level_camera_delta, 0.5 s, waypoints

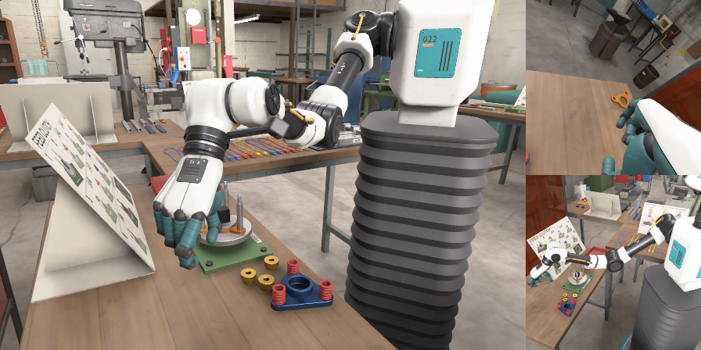R -82 263 414, 0 100 0, -24 0 -97, 29, tips 16 17 107, 16 77 108, 6 44 74, -10 40 66, -21 39 60. Base. Camera 373, 0 33 95, 100 -1 0

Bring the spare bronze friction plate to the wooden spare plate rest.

R500500500500500500501t500500500i500500500m500500500r500500500l500500499 B603498501
